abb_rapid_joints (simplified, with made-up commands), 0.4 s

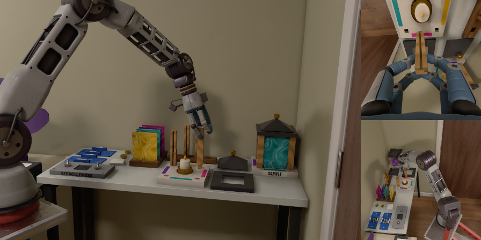R joints 16 30 95 -25 43 -22, 872 -251 182, 16 -35 -92, 92 38 1, 15, tips 18 -15 146, 18 16 146, -18 5 142, -18 -5 142. Torso joints 415. Base. Camera -138 -849 470, 80 56 -20, 57 -82 1
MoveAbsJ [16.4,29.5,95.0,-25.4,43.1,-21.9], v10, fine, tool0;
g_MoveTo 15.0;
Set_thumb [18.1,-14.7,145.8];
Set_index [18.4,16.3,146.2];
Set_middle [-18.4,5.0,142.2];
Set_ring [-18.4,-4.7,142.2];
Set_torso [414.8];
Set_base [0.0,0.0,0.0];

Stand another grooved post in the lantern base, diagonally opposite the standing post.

MoveAbsJ [19.6,25.9,102.9,-26.5,38.8,-22.8], v150, fine, tool0;
g_MoveTo 0.3;
Set_thumb [18.2,11.5,131.8];
Set_index [18.4,-21.8,123.6];
Set_middle [-18.4,-20.8,125.0];
Set_ring [-18.4,21.2,125.0];
